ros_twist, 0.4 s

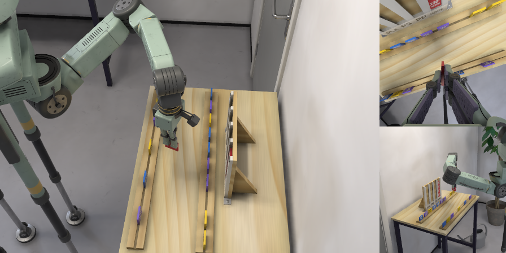R 547 -235 189, -1 0 -100, -69 -73 0, 5. Base. Camera 368 -939 1156, 20 59 -78, 95 -32 0

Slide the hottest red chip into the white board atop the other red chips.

twist: {linear: {x: 0.150, y: -0.106, z: 0.123}, angular: {x: -0.01, y: 0.00, z: 1.91}}
gripper: {position: 0.000}
cmd_vel: {linear: {x: 0.000, y: 0.000}, angular: {z: 0.000}}
